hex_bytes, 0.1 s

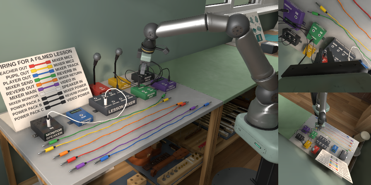R 34 504 1303, -14 95 26, -10 25 -96, 13. Base. Camera 687, 1 43 90, 100 -3 0

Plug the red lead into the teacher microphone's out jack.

8B48387DF80489975EE08800800800
